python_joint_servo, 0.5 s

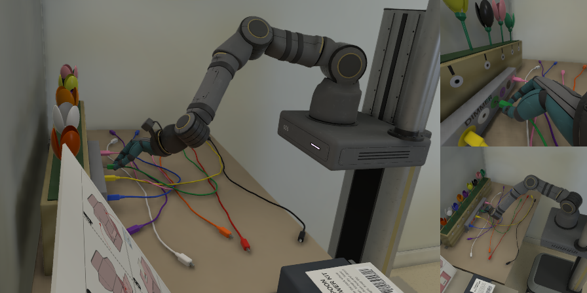R joints 16 75 41 81 54 -67 9, 656 7 36, 74 5 -67, 6 -100 0, 2, tips 15 29 104, 13 48 106, 5 38 52. Torso joints 588. Base. Camera 740 908 413, -34 -88 -33, -94 33 10
arm.servo_j([0.277, 1.307, 0.710, 1.414, 0.950, -1.167, 0.157])
arm.gripper.move(0.002)
arm.move_thumb(0.015, 0.029, 0.104)
arm.move_index(0.013, 0.048, 0.106)
arm.move_middle(0.005, 0.038, 0.052)
torso.move(0.588)
base.move(0.000, 0.000, 0.000)

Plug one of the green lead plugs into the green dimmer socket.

arm.servo_j([0.275, 1.317, 0.710, 1.366, 0.963, -1.122, 0.097])
arm.gripper.move(0.000)
arm.move_thumb(0.015, 0.039, 0.101)
arm.move_index(0.015, 0.037, 0.102)
